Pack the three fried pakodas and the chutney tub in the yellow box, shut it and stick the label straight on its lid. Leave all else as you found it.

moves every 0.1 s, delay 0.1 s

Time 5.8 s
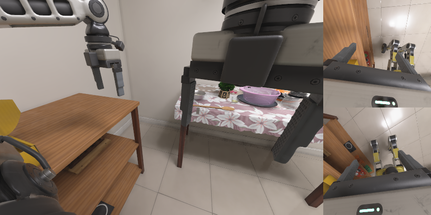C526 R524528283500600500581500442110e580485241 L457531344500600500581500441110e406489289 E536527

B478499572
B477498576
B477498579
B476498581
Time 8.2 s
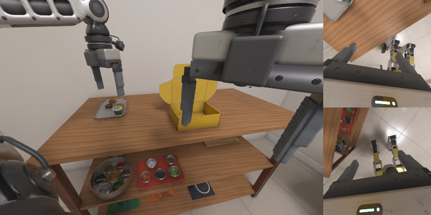C526 R524528283500600500581500441110e581485240 L457531345500600500581500441110e409489292 E536527

hold
B504500502
B515500510
B527500519
B533501523
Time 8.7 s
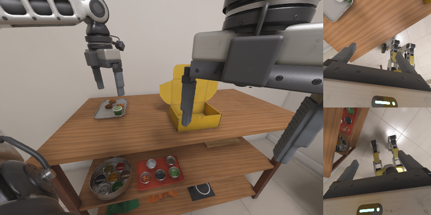C526 R524528283500600500581500441110e582485243 L457531345500600500581500441110e409489293 E536527

B527501519
hold
hold
hold
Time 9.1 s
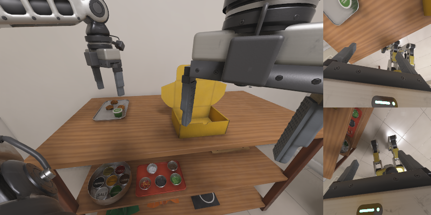C527 R524528283500600500581500441110e581485240 L457531344500600500581500442110e408489292 E536527

hold
hold
hold
hold
L499500501500499500500
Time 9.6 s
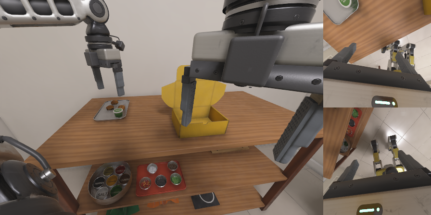C526 R524528283500600500581500441110e581485240 L457531345500600500581500441110e409489292 E536527

L496500502500497499500
L492500503501495498500
L488500504501492498500
L484500506501489497500
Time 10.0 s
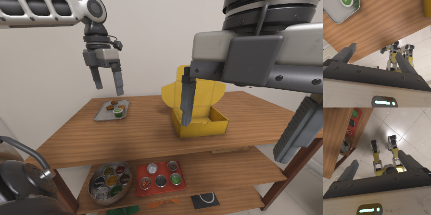C526 R524528283500600500581500441110e581485240 L455531345502600501584499446110e407490291 E536527

L481502507501487496500e486515498
L478504508501485495500e484519498
L476506508500483495500e484520497
L475508508499482494500e485521498
